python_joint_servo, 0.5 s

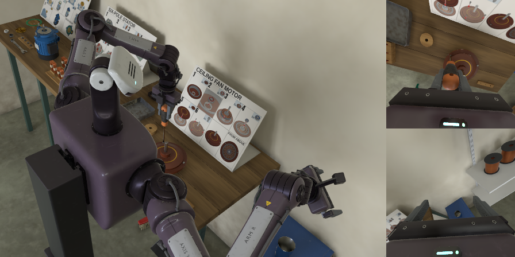R joints 81 112 -53 127 -60 -4 -39, 464 -462 426, 81 -9 -57, -34 -88 -33, 110. L joints 127 46 -134 107 -69 21 -22, 464 260 208, -4 -1 -100, 25 -97 0, 31. Torso joints 821. Base. Camera -335 -700 1266, 53 52 -67, 75 -65 9
right.servo_j([1.407, 1.959, -0.931, 2.217, -1.045, -0.062, -0.688])
right.gripper.move(0.110)
left.servo_j([2.220, 0.806, -2.342, 1.863, -1.205, 0.372, -0.375])
left.gripper.move(0.031)
torso.move(0.821)
base.move(0.000, 0.000, 0.000)

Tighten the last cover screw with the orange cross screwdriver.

right.servo_j([1.407, 1.958, -0.930, 2.216, -1.046, -0.062, -0.688])
left.servo_j([2.207, 0.803, -2.327, 1.875, -1.222, 0.330, -1.422])
left.gripper.move(0.022)
